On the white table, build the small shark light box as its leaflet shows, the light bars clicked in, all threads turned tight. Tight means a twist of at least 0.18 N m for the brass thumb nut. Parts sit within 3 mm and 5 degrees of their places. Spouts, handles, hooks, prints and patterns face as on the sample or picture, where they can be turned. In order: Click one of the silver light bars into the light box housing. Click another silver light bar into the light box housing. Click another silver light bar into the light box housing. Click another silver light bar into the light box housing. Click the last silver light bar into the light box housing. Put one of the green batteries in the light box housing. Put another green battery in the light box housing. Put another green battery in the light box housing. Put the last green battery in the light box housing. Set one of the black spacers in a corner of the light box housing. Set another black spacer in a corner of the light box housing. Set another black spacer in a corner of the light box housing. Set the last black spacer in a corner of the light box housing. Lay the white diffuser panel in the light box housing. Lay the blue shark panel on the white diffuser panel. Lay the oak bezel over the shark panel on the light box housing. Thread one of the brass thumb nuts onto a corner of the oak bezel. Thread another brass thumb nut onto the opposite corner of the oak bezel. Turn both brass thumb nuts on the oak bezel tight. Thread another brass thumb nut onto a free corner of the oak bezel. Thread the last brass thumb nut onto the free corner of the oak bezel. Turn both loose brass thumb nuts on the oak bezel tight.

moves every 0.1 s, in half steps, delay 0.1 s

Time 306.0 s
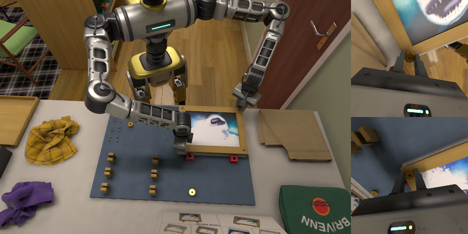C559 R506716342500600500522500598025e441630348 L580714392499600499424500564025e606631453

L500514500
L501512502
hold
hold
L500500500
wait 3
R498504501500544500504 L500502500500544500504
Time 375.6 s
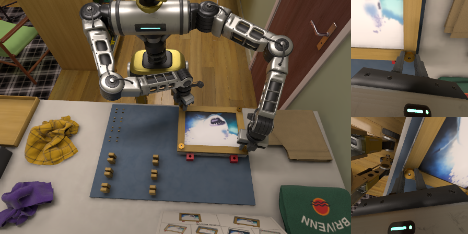C559 R509717395500600500549500413026e442647372 L577716339500600501595500470026e594632403

R500500500500604500495 L500500500500602500493
R500500500500500500504 L500500500500500500500
hold
hold
hold
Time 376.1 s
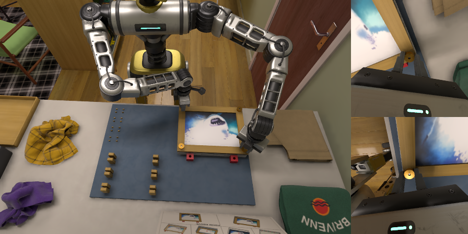C559 R509717396500600500513500401025e441649372 L577716339500600501578500437025e594633403

hold
L500500500500504500500
L500500500500540500500
L500500500500580500500
L500500500500600500500
R500500500500500500500 L500500500500476500500
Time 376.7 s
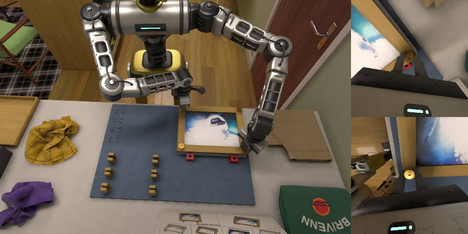C559 R509717396500600500513500401025e441649372 L577716339500600500551500414026e595633403

L498500501500434500504
hold
hold
hold
R500500500500520500500 L501500502500516500500
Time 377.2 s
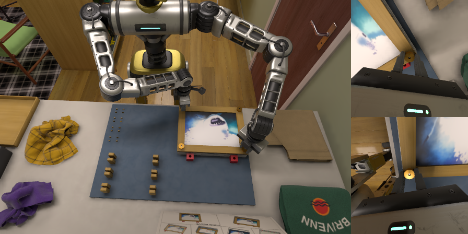C559 R509717396500600500513500401025e441649372 L577716339500600500566500424025e595634403

R500500500500536500500 L501500502500534500500
R500500500500530500500 L500500500500530500500
hold
hold
hold
